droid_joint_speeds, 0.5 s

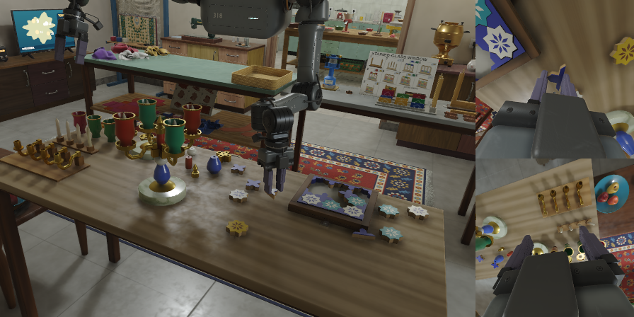R joints 109 92 -102 121 -82 -7 130, 405 -473 357, 31 -3 -95, -19 -98 -3, 94. L joints 8 8 -18 89 64 -97 -2, 456 272 71, 5 5 -100, 71 -71 0, 30. Torso joints 515. Base. Camera 1406 461 605, -86 -28 -42, -33 94 6

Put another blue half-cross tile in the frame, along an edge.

[0.00, 0.00, 0.00, 0.00, 0.00, 0.00, 0.00, 0.00, -0.59, 0.00, 0.50, 0.57, -0.50, 0.01, -1.11, 0.73, 0.000, 0.000, 0.000, 0.000]
